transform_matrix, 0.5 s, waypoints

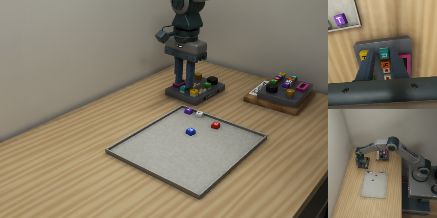R 673 -81 876, 0 1 -100, 100 -9 0, 26. Base. Camera 81 780 1318, 54 -71 -45, -79 -62 2
matrix: 0.086 0.996 -0.003 0.673 0.996 -0.086 0.006 -0.081 0.006 -0.004 -1.000 0.876; gripper: 0.026
base: 0.000 0.000 0.000

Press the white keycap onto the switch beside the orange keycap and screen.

matrix: 0.606 0.796 -0.005 0.626 0.796 -0.606 0.006 -0.053 0.002 -0.008 -1.000 0.887; gripper: 0.027
